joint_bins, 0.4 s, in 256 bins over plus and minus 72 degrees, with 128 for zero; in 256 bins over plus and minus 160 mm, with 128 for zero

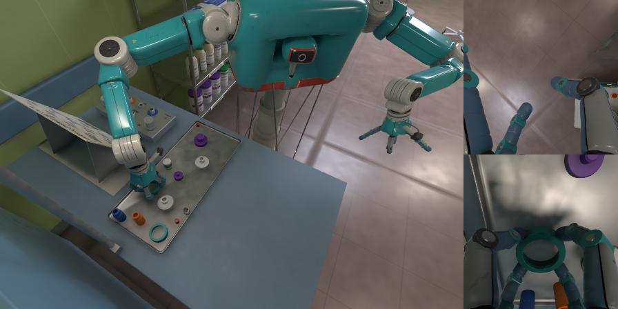R joints 12 81 -31 91 81 -70 5, 356 -571 889, 1 1 -100, 100 6 1, 49, tips 0 -32 123, 32 0 123, 0 31 123, -31 0 123. L joints 57 56 -63 123 -125 103 25, 419 272 993, 27 28 -92, 66 -75 -4, 36, tips 0 25 124, 96 0 108, 0 -24 123, -96 0 108. Torso joints 539. Base. Camera 762 -400 1578, -57 16 -81, 22 98 3

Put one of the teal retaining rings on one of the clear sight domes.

107 156 142 156 144 137 143 70 128 128 128 128 128 128 128 128 128 128 128 128 128 128 128 128 128 128 128 73 128 128 128 128 128 128 128 128 128 128 128 128 128 128 128 128
